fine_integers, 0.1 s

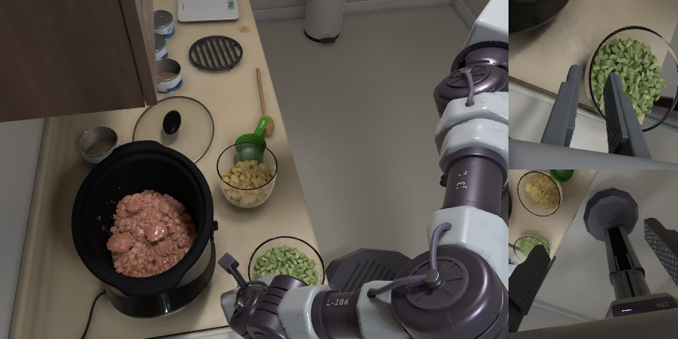R 440 74 1422, 0 0 -100, 0 -100 0, 104. L 273 509 1044, 41 -44 -79, -56 -81 16, 24. Camera 65 797 1869, 35 -50 -79, -81 -58 1
44046,7440,142224,31397,23,-31,10400,27280,50863,104398,25963,-7345,7817,2415

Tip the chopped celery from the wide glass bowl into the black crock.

44024,7401,142230,31403,20,-19,10400,27596,50724,102027,25227,-8146,8615,2415
